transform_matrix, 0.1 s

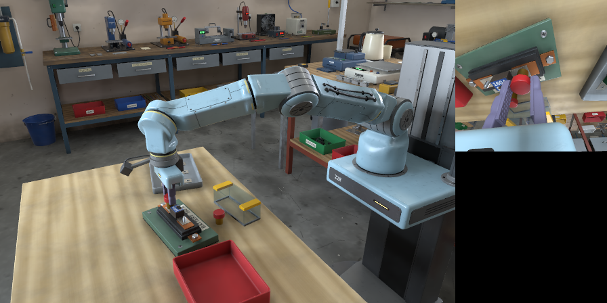R 756 -43 930, 0 1 -100, 3 -100 -1, 28. Base. Camera 946 729 1399, -38 -82 -42, -90 43 -2
matrix: 0.999 0.035 0.003 0.756 0.035 -0.999 0.009 -0.043 0.003 -0.009 -1.000 0.930; gripper: 0.028
base: 0.000 0.000 0.000

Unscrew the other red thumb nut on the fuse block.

matrix: 0.998 0.058 0.003 0.756 0.058 -0.998 0.009 -0.044 0.003 -0.009 -1.000 0.930; gripper: 0.000
